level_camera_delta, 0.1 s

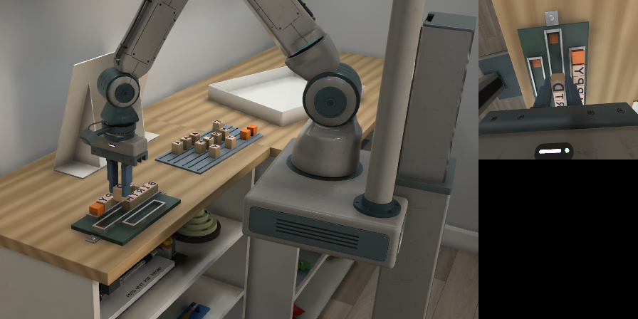R -219 629 1248, 0 100 0, -89 0 46, 21. Base. Camera 1505, 2 40 92, 100 -5 0

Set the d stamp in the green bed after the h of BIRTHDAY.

R502504498499499499491 B500500500
